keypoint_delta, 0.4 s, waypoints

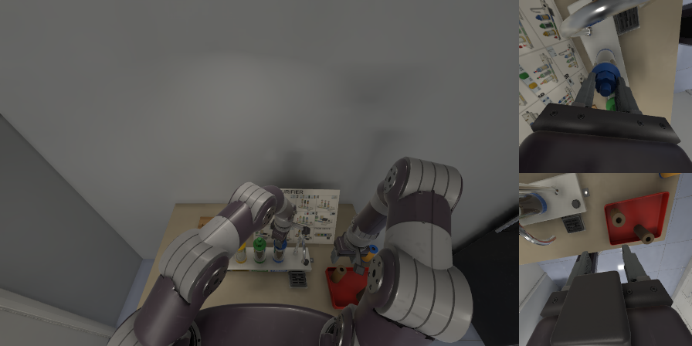R 304 742 306, 0 100 0, 100 0 -1, 59. L 90 807 411, 1 100 0, -50 0 -87, 37. Base. Camera 1015, 0 70 71, 100 0 0

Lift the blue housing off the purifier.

R500500500 L501497502534500529460500468 B500500500
